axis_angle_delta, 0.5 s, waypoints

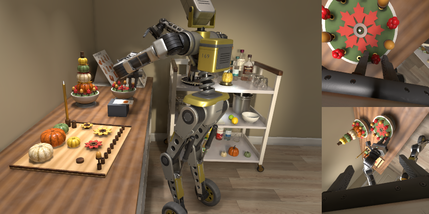R 557 -97 395, -12 75 -65, -26 -65 -71, 110. L 486 123 109, 18 -4 -98, -25 -97 -1, 32. Base. Camera -742 1089 520, 66 -67 -34, -71 -71 4

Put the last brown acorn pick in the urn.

left position: -1.4 3.2 5.1; rotation: -0.04 -0.12 0.99 2.9
base: 0.0 0.0 0.0
